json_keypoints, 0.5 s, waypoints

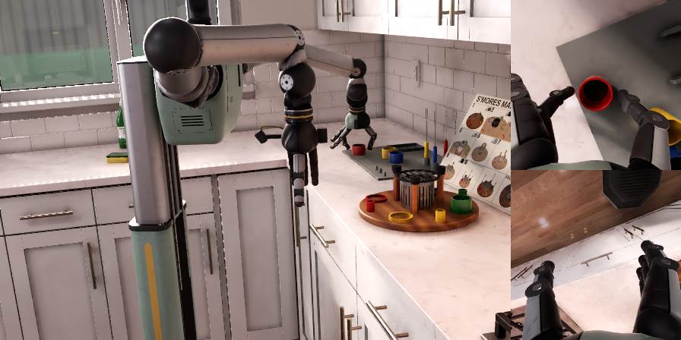R 338 -357 193, 0 0 -100, 0 100 0, 126, tips 0 -75 145, 23 74 147, 0 74 147, -23 74 147. L 464 689 42, 1 29 -96, 99 -14 -3, 65, tips 0 42 145, 23 -103 129, 0 -40 147, -23 -97 134. Base. Camera 455 -1612 573, -16 95 -26, 99 15 -7
{"right": {"points": [338.5, -356.7, 312.9, 338.1, -430.0, 193.0, 338.3, -283.9, 192.8], "thumb": [0.0, -75.3, 145.1], "index": [23.0, 73.7, 146.7], "middle": [0.0, 73.7, 146.7], "ring": [-23.0, 73.7, 146.7]}, "left": {"points": [463.0, 653.8, 156.4, 506.2, 683.0, 40.3, 422.1, 694.6, 42.9], "thumb": [0.0, 42.2, 144.7], "index": [23.0, -102.7, 129.2], "middle": [0.0, -40.5, 146.6], "ring": [-23.0, -97.2, 133.9]}, "base": [0.0, 0.0, 0.000]}

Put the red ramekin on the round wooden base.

{"right": {"points": [338.3, -356.8, 313.0, 337.9, -429.9, 193.1, 338.0, -283.8, 192.9], "index": [23.0, 73.6, 146.8], "middle": [0.0, 73.6, 146.8], "ring": [-23.0, 73.6, 146.8]}, "left": {"points": [463.7, 652.6, 156.3, 501.3, 682.5, 40.3, 428.4, 692.6, 42.6], "thumb": [0.0, 35.1, 144.7], "index": [23.0, -102.1, 129.4], "middle": [0.0, -33.4, 146.6], "ring": [-23.0, -102.5, 128.9]}}
